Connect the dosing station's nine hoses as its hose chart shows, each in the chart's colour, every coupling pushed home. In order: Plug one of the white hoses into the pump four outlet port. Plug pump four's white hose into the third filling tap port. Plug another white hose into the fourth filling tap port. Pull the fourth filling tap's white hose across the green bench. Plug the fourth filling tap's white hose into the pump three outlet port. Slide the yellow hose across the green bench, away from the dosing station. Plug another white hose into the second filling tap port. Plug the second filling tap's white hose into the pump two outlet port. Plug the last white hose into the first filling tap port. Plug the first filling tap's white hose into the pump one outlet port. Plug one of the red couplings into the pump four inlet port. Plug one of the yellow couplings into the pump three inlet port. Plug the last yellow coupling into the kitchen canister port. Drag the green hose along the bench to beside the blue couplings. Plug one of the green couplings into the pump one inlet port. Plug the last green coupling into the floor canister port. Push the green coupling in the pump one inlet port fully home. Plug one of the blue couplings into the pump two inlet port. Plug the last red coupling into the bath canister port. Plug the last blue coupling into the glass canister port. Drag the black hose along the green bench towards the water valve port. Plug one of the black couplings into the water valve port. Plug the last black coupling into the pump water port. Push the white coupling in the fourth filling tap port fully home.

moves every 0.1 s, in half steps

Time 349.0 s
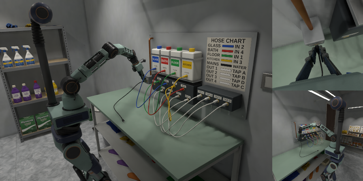C518 R516616676538590521552498414015e456533583

R523502513507498490500
R521502511507498490500
R516498509504500496500
R514498509500500502500
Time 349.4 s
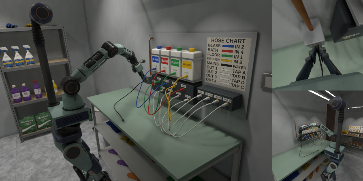C518 R517617676541588523552499414015e455532582

R506496502500500502500
R496496496500500500500
R494496494500500500500
hold
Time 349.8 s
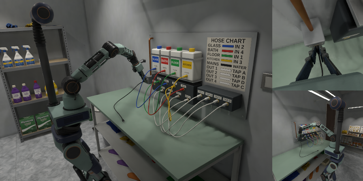C518 R517617676540589523552499415015e455532582

hold
R494496496498500502510
R494496496498500502508
hold
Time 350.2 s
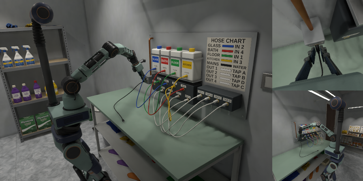C518 R516616676539589523552499415025e455532582

hold
R492492490
R475474477502500500500
R464466466502506500500e472444469
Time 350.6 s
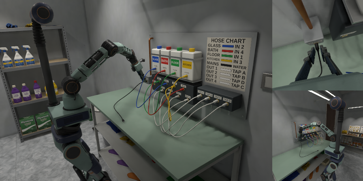C518 R513614674539589523552500415023e454528579

R464476460502514500500
R466490456500522498500
R465498446500530498500
R463502440500536498500
